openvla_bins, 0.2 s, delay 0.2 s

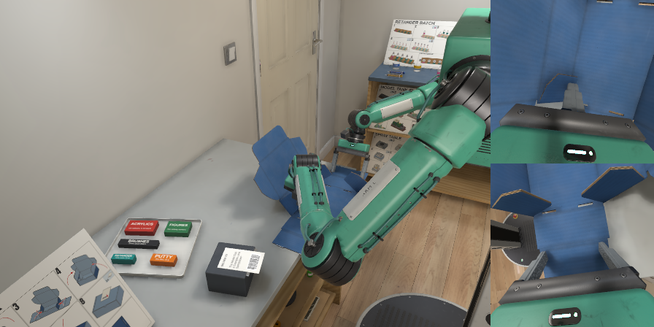R 394 35 1461, -19 97 14, -84 -23 50, 104. L 186 132 1286, 3 59 81, 84 42 -34, 0. Base. Camera 1649, -7 -85 -52

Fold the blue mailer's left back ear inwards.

128 128 128 128 128 128 240 133 126 97 125 133 124 0 128 128 128
